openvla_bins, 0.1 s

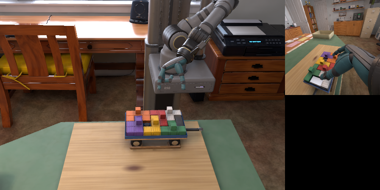R 98 -28 867, 0 97 -22, -100 -1 -2, 48, tips 12 -3 105, 13 80 105, 5 36 62. Camera 1519, 2 -81 -58

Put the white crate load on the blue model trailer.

128 117 128 128 128 128 152 128 128 128 128 128 128 128 128 128
